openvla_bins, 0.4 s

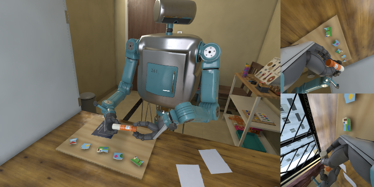R -108 150 648, 55 -14 -82, -10 97 -23, 9, tips 15 29 124, 15 62 125, 7 45 63. L -18 156 631, -99 -8 14, 0 -85 -53, 36, tips 15 -21 124, 24 -72 125, 6 -72 125. Base. Camera 1299, 3 -92 -39

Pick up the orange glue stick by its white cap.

128 128 128 128 128 128 0 128 128 128 128 128 128 128 128 128 128 128 128 128 128 128 72 128 125 128 128 132 128 128 132 128 128 128 128
